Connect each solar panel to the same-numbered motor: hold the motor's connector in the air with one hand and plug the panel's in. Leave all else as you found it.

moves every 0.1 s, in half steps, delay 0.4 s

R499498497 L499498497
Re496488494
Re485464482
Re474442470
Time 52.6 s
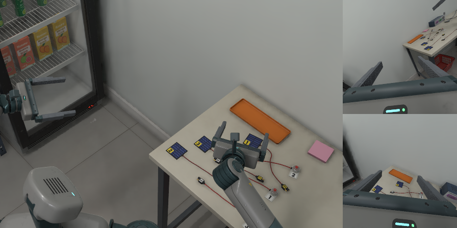C549 R569795491532536588594500466128e586798362 L419811541587525542534530411128e316861485

Re467430466
Re463426466
Re458422467
Re455420470
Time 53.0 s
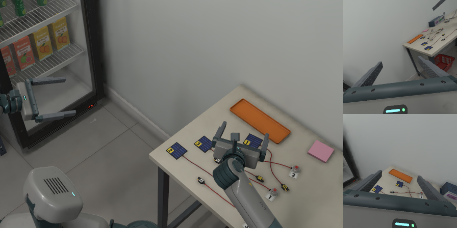C549 R569795491532536588594500466128e584794359 L419811541587525542534530411128e316861485

Re454420474
Re454424480
hold
hold
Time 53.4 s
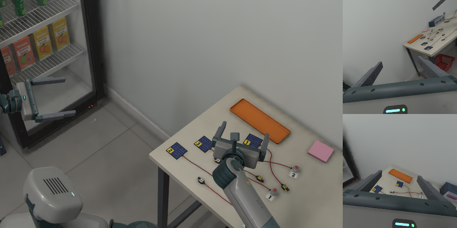C549 R569795491532536587594500466128e578781353 L419811541587525542534530411128e316861485

hold
hold
R501514504497512509460 L539504484496504501460
R502532513492524518460 L579512472494510500460
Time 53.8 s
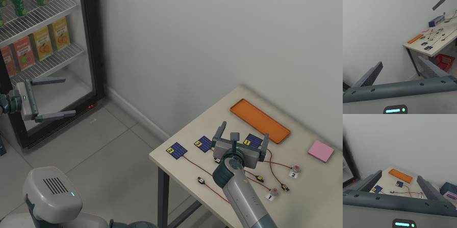C549 R569795491532536588594500466128e572772351 L419811541587525542534530411128e316861485

R503548522488534528460 L613518460489514501460
R504554527488538530460 L624522460489514501460
R502554524488540530460 L623520455489514501460
R501552522488540530483 L624520453489514501479
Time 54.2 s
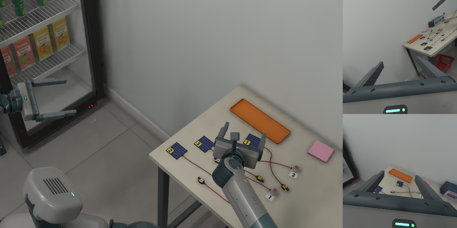C549 R569797492535539585592503461088e573770354 L424812539588526540532528410089e319861487

R501552522488538530500 L622518453489514501500
R501552522488538530500 L621518455487514502500
R499552521488538530500 L621518455487514500500
R497552520488538530500 L621518455487514500500e603506520
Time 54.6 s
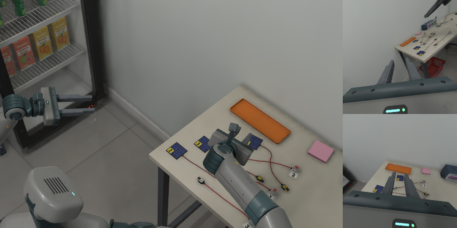C549 R570806496545552573580514441030e577764371 L444816533591529531525522406030e333862493

R497552520488538530500 L621518455489514501500e605508515
R497552520488538530500 L621518455489514501500
R495552520488538530500 L623518455489512501500
R495550521488538530500 L623518455487512500500
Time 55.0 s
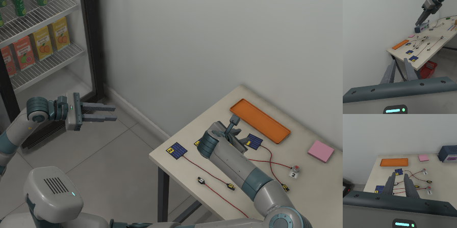C549 R570815500549565558561522424030e577758387 L465819526593531521517515403030e349862497

R493550521488536530500 L621518455489514501500
R493550521488536530500 L621518455489514501500
R493550521488536530500 L619520454489514501500
R493546521488536528500 L614516456489512501500
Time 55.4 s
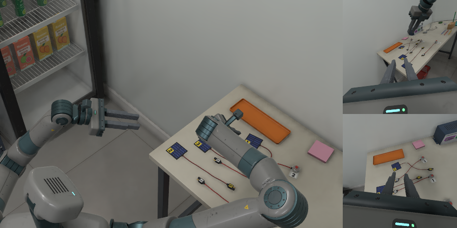C549 R570825504548577542538524411030e575753402 L486823518594533511509509401030e366862499

R495532515493526521500 L581512468491508501500
L542504483496504501500
hold
hold
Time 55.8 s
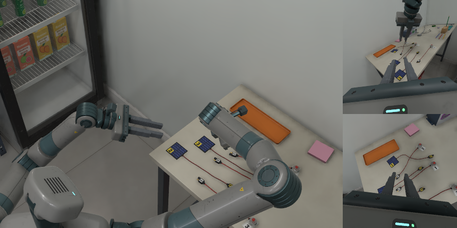C549 R569833508541587526514521403030e573752415 L507826511594534501501502400030e383861498

hold
hold
hold
hold
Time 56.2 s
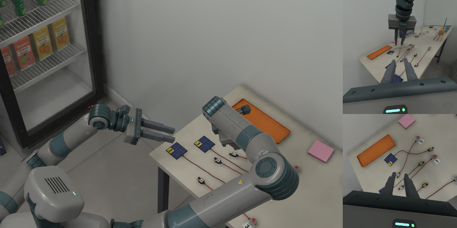C549 R569836509538590522507521402030e573752418 L512827509594534499499500400030e387861498

R497496497
R495494496 L495496496
hold
hold
L497496497
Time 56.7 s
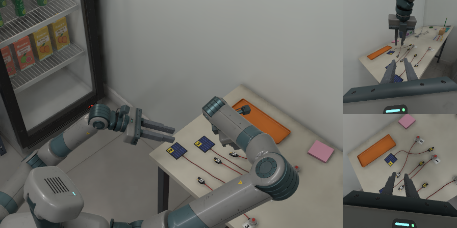C549 R569836509538590522507521402030e573753418 L512827510594534499499500400030e387861498

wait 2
R488508498497512508494 L518508483522512499496
R475520498495524513500 L541520467543522498500
R466530499494534519500 L560530455558530497500e530504491
R464532500493536521500 L565534452565532497500
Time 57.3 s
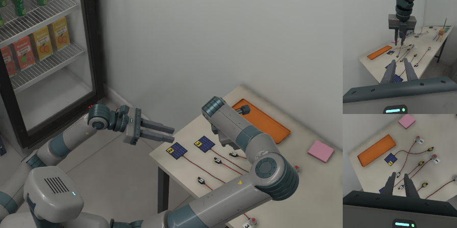C549 R569835509538590522507521402030e573752417 L512827509594534499499500400030e387861498

R464532500493536521500 L565534450565534495500
R461530502493536521500 L563534452567534495500
R461532502493536521500 L563534452565534495500
R461532502495536521500 L562534454566534497500
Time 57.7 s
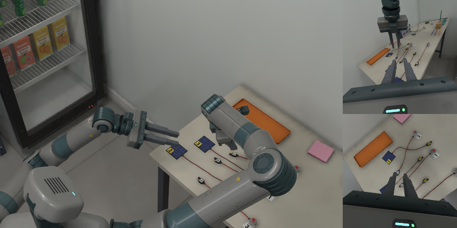C549 R565839509534593515493518402024e571752424 L519830505594534496487523403026e391861497

R461532502495536521500 L563534452566534497500
R461530502495536521500 L563534452566534497500
R461530504494536523500 L563534452565534495500
R461528504493534521500 L558532454561532495500
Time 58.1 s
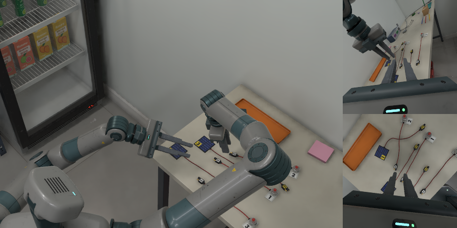C549 R559845510525597505471512405024e569752431 L530836497593534490471557423026e396858497

R472520501495526515500 L541524467544522496500
hold
L504502493509504499500
hold
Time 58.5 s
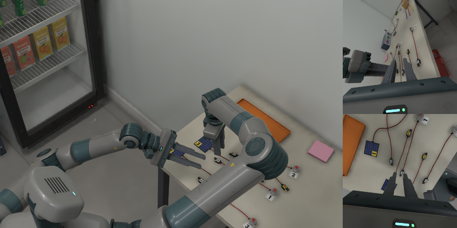C549 R553850510513599497451504413024e569755436 L541842489592537485460581456026e403854496

hold
hold
hold
hold
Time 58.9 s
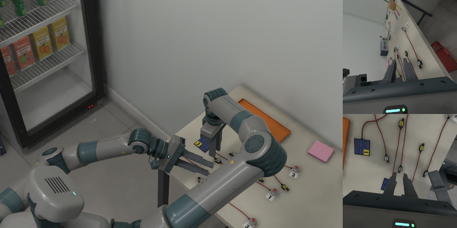C549 R550852511507600494443500418024e569756438 L545845486591538484459587472026e405853496

R501518496
R504538493502498501500
R507550492
R506546494
R504536495
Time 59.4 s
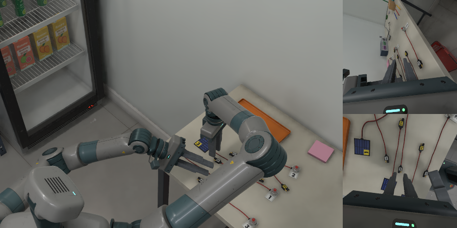C549 R551853511507600495443500418024e569756438 L545845486591538484459587472026e405853496

R499528497
R499516497
hold
R499502497
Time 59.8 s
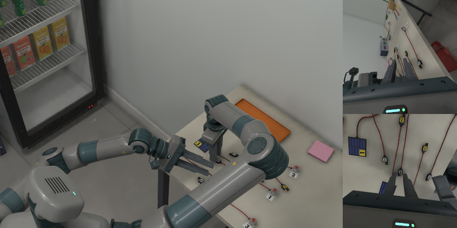C549 R552861510507600495444500417024e571760438 L545845486591538484459587472026e405853496

R499502497500500500476
hold
R498502499
hold
hold
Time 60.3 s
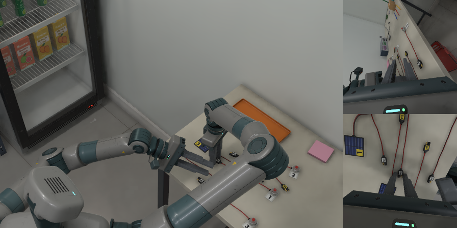C549 R552863510507600495444500417024e572760439 L545845486591538484459587472026e405853496

hold
R501470496e494488492
R504442493502496501500e498482476
R507434486504480506500
R506450475505462510500
R506472470506450515500
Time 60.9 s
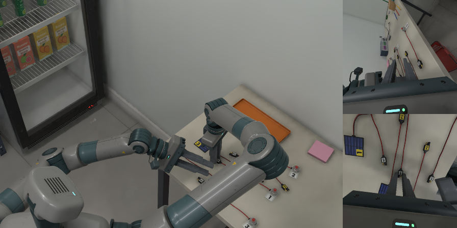C549 R552863510507600495444500417016e571760439 L545845486591538484459587472026e405853496

R506480470507444515500
R504480470507442515500
R502478469507442515500
R504478470507442515500
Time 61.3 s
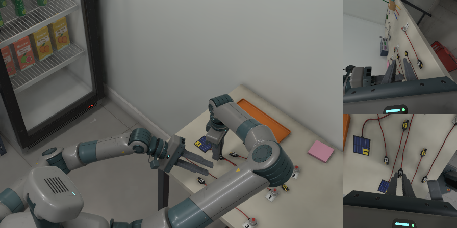C549 R553854507503600499459500409016e576761430 L545845486591538484459587472026e405853496

R505480468507442515500
R505480468507442515500
R505480468507442515500
R505480468507442515500
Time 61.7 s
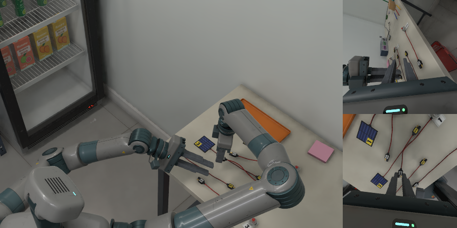C549 R554851502493600503491502400016e584772419 L545845486591538484459587472026e405853496

R503480465506442515500
R503484465505442516500 L503494497
R503486465507442517500 L508492496
R505490466507442517500 L515488494
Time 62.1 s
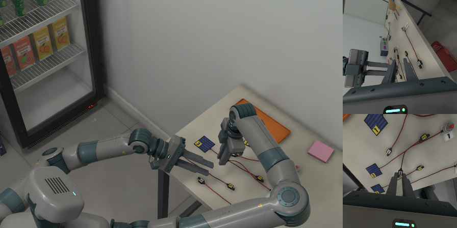C549 R556848497483598504524508403016e589783413 L545845486591538484459587472026e405853496

R504492463507442515500 L515488494
R506492464507444515500 L515488493
R504490463507444515500 L514490496
R504490463507442515500 L515490494
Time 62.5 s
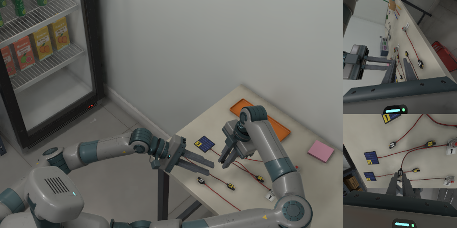C549 R557846492473596500553515417016e592793409 L546844486591538484459587472026e407852496

R507490462507442515500 L516488495
R507490462507442515500 L515488493
R507490462507442517500 L515488494e517480499
R507490462507442517500 L515490494e513470505
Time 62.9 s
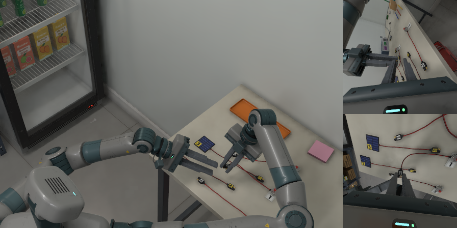C549 R558844486465594494576524439016e594801408 L549843486591538484459587472026e409851495

R506492464507446515500 L512490496e511468506
R505494472505460510500 L508492496
L503494497
hold
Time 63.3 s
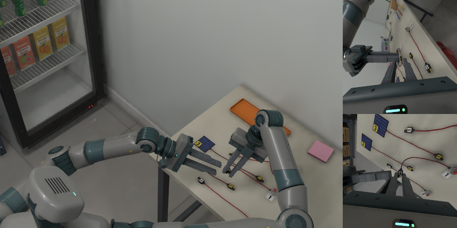C549 R559843480460590485589534468016e594804408 L552841485591538484459587472026e412848495

hold
hold
L509502499499502502500
L521506501501504504500
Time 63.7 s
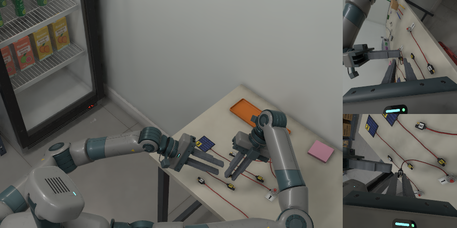C549 R560843477459589480591539485016e594804408 L553841485591538484459587472026e412845496

L532512498501504504500
L540514495e535476489
L542518487e528450499
L542516489e517404512
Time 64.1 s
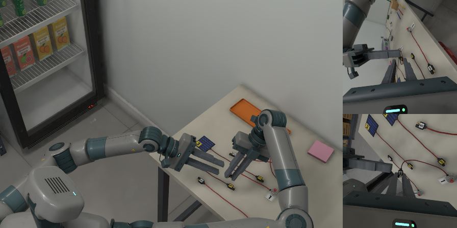C549 R560843477459589480591539485016e594804408 L555841485591539483458586472026e414844495

L527512494e508410513
L513504500e508442507
Le504478501
hold
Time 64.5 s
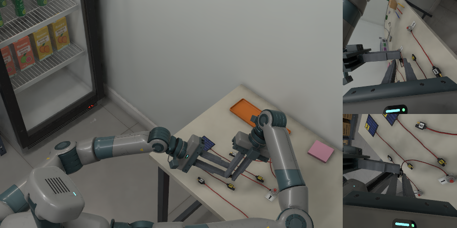C549 R560843477459589480591539485016e594804408 L562844483590540482456586473026e418837495

hold
L497498497500500500474
hold
hold
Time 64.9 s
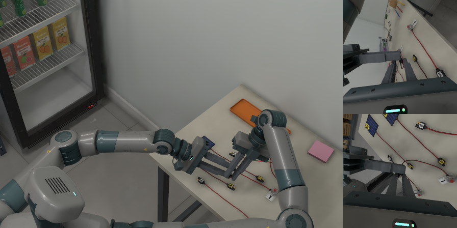C549 R560843477459589480591539485016e594804408 L564845484590540482456586473026e419829496

hold
hold
L499496497
hold
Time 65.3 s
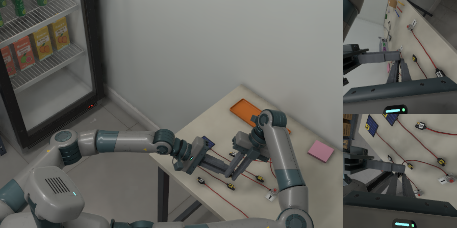C549 R560842477459589480591539485016e594804408 L564845484590540482456586473008e418829496

hold
R497498497500500500511
hold
R497498497
hold
R508480501501502498500 L497498497498500499500
R527450509499508496500 L497498497496498501500
R542440514498520487500 L498498499487494502500
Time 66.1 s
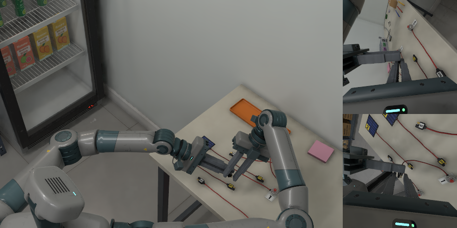C549 R560843477459589480591539485027e594804408 L564845484590540482456586473008e419829496

R548458514495540477500 L497498501473486504500
R547488510494554468500e498484489 L499498504462480506500
R548506508493564466500e497478478 L499500504456478506500
R550510509493566464500e489442471 L499500504455476508500
R550508509494566462500e477400469 L496498505455476508500
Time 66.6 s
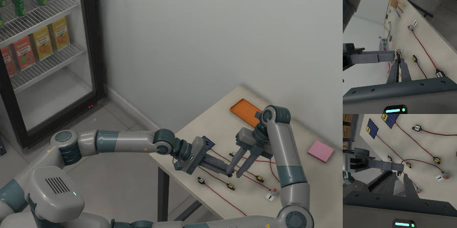C549 R565836479461590482591535479027e593797409 L564845484590540482456584468008e419829496

R549506504494566462500e470388471 L496498505455476508500
R552506503494566462500e469402481 L496498505454476505500
R552508501494566462500e473424493 L498500506454476505500
R552508503494566462500e475438506 L500500506454476505500
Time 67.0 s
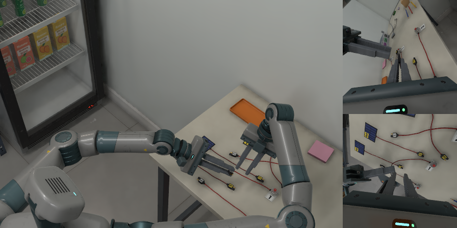C549 R573837481474596490582517446027e592790404 L564846485590539484459571443008e418830496

R552508503494566462500e476442515 L500500506455478508500
R550506502494566462500e473444523 L498500506455478508500
R549508500493566464500e473446531 L496500505455478508500
R547512497493564464500e472450539 L496500505453476507500
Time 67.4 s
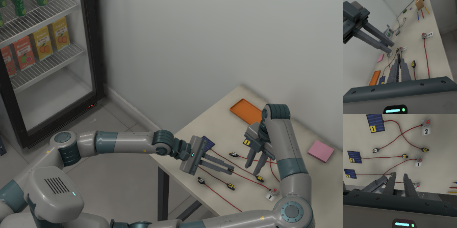C549 R582838482492599492558498418027e587775402 L564846486591539486466552421008e418831496

R546516495493564464500 L498498506453478507500
R546520495494564462500 L498498506453478507500
R546520495494566462500 L500498506456478506500
R544520494494566462500 L498500506456478506500e503498499
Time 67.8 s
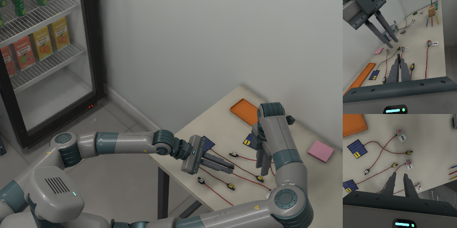C549 R591840482509599488521486403027e582765406 L564846487591540487475527407008e418832496

R545518492494566462500 L498500506456478506500
R543516491494566462500 L498500506455478508500e506486500
R543516491494566462500 L498500506453478507500e506486500
R541518491493566464500 L498500506453478507500
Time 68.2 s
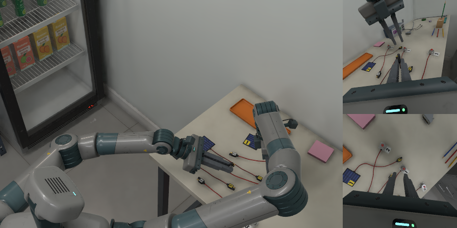C549 R599844482523595478481482404027e578759416 L564846489591540488487500401008e419833495

R541518493493566464500 L498500506453478507500e504488499
R539518492494566462500 L498500506455480508500e504484499
R530512493496554469500 L499498504462484506500
R517506493498532480500
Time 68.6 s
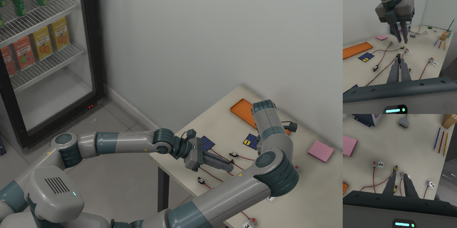C549 R606847481532587463442487419027e573756429 L564847490591541489500474404008e419831496

R506500496 L498498499489494501500
hold
R499496497501500498500
hold
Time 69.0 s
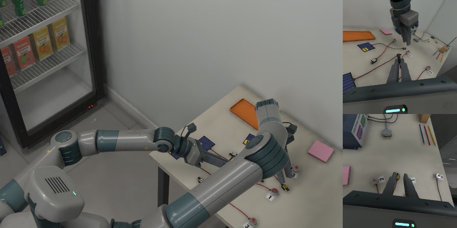C549 R613850480532579448416498445027e570759441 L564847492590542489512451414008e419829496

hold
hold
L497496497
hold
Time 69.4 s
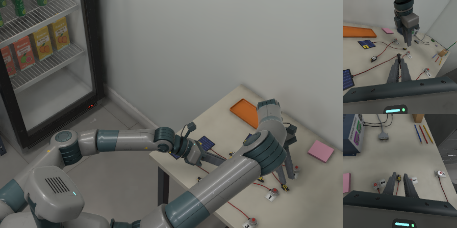C549 R613851480532579448415500448027e569759441 L564847492590542489514449415008e419829496

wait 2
R500518494
R502538488e507522515
R503550486499502502500
R501546490
R498536493
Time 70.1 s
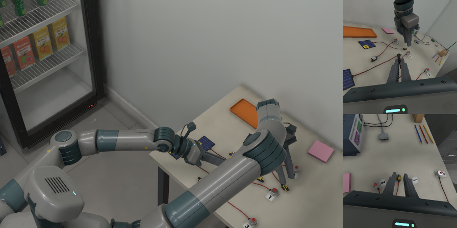C549 R613851480532579448415500448027e570759441 L564847492590542489514449415008e419829496

R497526497
R497514497
R499506497
hold
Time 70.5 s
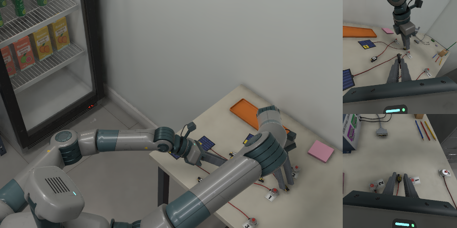C549 R614859478531579447414499448027e571763443 L564847492590542489514449415008e419829496

R499500497500500500473
hold
hold
hold
